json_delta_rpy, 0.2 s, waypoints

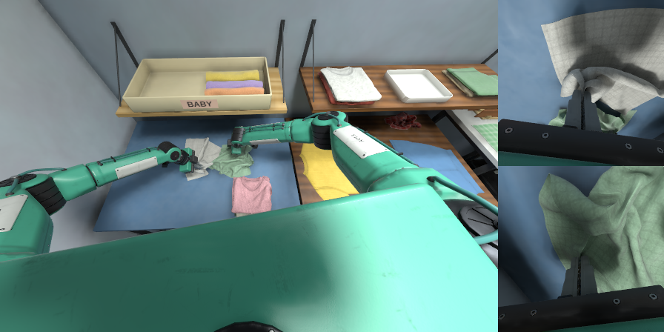R 687 -29 37, 39 15 -91, -92 18 -36, 2. L 592 162 53, 12 -37 -92, 98 -12 18, 2. Base. Camera 122 -11 807, 49 -9 -87, -18 -98 0

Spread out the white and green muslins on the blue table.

{"right": {"position": {"x": 1.3, "y": -2.1, "z": -0.8}, "rotation": {"roll": -0.4, "pitch": -0.1, "yaw": -0.1}, "grip": 0.00}, "left": {"position": {"x": -4.5, "y": 8.6, "z": 0.9}, "rotation": {"roll": 0.2, "pitch": 0.1, "yaw": -0.1}, "grip": 0.01}}
